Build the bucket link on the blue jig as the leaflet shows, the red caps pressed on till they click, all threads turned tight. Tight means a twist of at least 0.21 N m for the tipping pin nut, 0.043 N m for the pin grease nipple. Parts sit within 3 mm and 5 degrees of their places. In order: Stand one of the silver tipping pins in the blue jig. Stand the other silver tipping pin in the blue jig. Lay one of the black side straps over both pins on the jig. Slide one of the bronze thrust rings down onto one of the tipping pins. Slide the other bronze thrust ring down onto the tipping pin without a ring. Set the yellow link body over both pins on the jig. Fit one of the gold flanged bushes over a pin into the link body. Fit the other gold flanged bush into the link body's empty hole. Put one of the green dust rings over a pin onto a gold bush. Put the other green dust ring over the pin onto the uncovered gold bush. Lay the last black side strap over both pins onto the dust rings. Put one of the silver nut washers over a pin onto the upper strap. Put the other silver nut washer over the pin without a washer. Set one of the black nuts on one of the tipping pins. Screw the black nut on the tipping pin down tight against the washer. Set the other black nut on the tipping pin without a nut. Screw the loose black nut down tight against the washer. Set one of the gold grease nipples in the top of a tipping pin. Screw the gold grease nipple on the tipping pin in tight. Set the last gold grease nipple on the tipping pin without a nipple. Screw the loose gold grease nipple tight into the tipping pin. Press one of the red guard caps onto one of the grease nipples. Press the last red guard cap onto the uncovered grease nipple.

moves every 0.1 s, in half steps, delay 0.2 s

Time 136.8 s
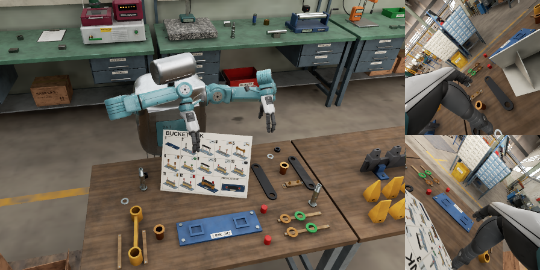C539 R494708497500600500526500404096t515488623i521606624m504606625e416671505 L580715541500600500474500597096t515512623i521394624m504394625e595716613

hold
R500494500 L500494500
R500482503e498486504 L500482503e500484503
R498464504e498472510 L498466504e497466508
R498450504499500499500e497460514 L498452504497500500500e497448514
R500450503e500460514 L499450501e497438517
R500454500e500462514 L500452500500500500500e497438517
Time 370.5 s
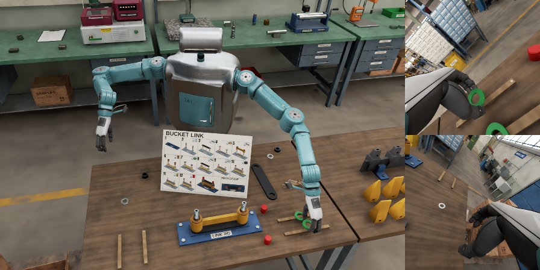C539 R390732518500600499477499403057t515511624i524583626m507583625e369691610 L616768435500600500477499597040t515482624i524428626m506427625e607700528

Le500478494
hold
hold
hold
hold
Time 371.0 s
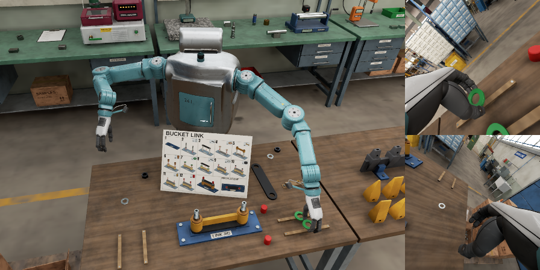C539 R390732518500600499477499403057t515511624i524583626m507583625e369691610 L616768435500600500477499597040t515482624i524428626m506427625e607696526

L459486486500506500500
L417470471499512499500
L398462462499514499500e474480473
L400464465500512500500
L400464465500512500500
L397464468500514500500
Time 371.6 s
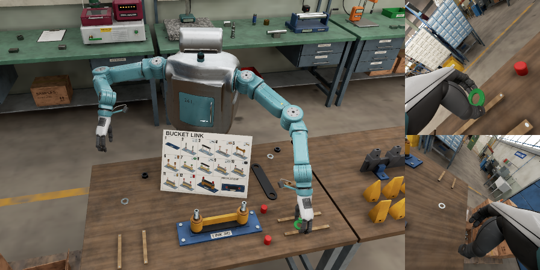C539 R390732518500600500477499403057t515511624i524583626m507583625e369691610 L600762429500600500485500599040t515482624i524428626m506427625e602693522

L397464471500514500500
L397464477500514500500
L397464482500514500500
L396464489500512500500
L395464495500512500500e458480476
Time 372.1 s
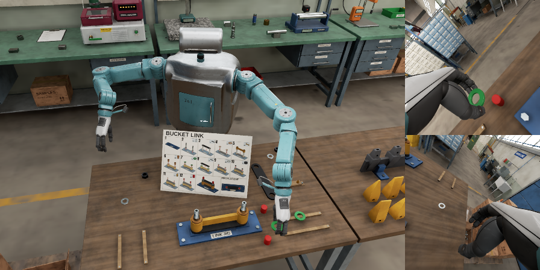C539 R390732518500600499477499403057t515511624i524583626m507583625e369691610 L573753422501600500497500600040t515482624i524428626m506427625e591691515

L395464498500514500500
L395462503501514501500
L395464512501514501500
L396464516500512500500
L396466519500512500500
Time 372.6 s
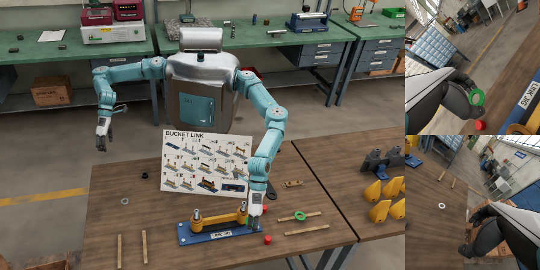C539 R390732518500600499477499403057t515511624i524583626m507583625e369691610 L546743422500600500509500600040t515482624i524428626m506427625e580687510

L396464522500512500500e458478488
L398464523500514500500e456476489
L399464525500514500500e452480490
L405470522501512501500e448486492
L422490517500510500500
